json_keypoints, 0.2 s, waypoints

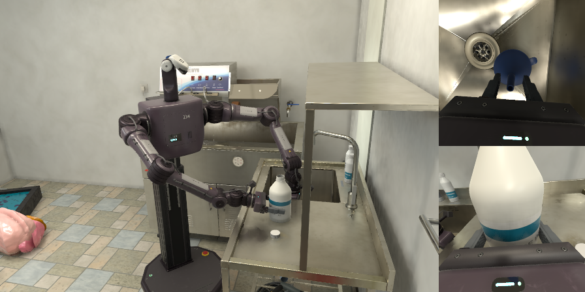R 566 270 893, 59 79 -18, 80 -60 -1, 89. L 399 520 698, 5 10 -99, 61 -79 -4, 45. Camera 1576 -600 1656, -82 46 -34, 51 86 -5
{"right": {"points": [495.9, 175.6, 914.6, 522.6, 303.0, 893.6, 610.3, 237.5, 892.9]}, "left": {"points": [392.9, 508.2, 817.1, 419.0, 494.2, 696.4, 379.6, 545.6, 699.3]}}

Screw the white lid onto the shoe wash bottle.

{"right": {"points": [496.2, 175.9, 914.5, 526.8, 300.5, 893.4, 606.7, 240.8, 892.7]}, "left": {"points": [392.4, 508.8, 817.8, 418.6, 494.7, 697.1, 379.1, 546.1, 700.0]}}
